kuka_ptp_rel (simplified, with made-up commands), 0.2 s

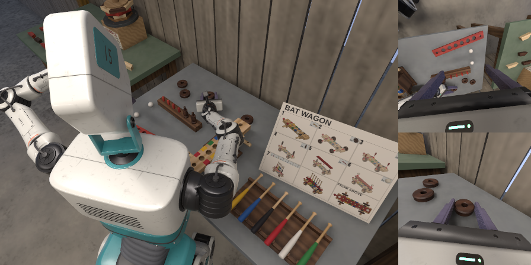R joints 70 0 -116 34 -15 -21 -56, 792 -15 18, 90 26 -34, 28 -96 0, 60. L joints 107 62 -82 118 89 -94 25, 469 271 273, 39 0 -92, 46 87 19, 128. Torso joints 325. Base. Camera -247 -338 987, 60 24 -76, 27 -96 -9

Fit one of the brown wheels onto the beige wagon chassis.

R: PTP_REL {A1 1.06, A2 0.75, A3 -0.38, A4 1.96, A5 1.89, A6 -0.72, A7 -1.29}
R: GRIP(49.6)
L: PTP_REL {A1 -0.63, A2 -0.36, A3 -0.16, A4 -0.36, A5 -0.68, A6 0.95, A7 0.11}
L: GRIP(88.0)
